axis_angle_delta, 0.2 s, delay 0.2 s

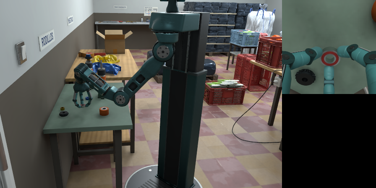R 295 -429 57, 0 0 -100, 43 90 0, 30, tips 0 -21 152, 21 12 152, -21 12 152. Base. Camera 1015 725 636, -68 -64 -36, -69 73 2

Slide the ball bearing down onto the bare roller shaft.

position: -5.1 -3.9 7.0; rotation: 0.26 0.40 -0.88 1.8; gripper: 1.5; thumb: 0.0 0.8 -0.3; index: -1.0 -0.6 -0.4; middle: 1.0 -0.5 -0.4
base: 0.0 0.0 0.0
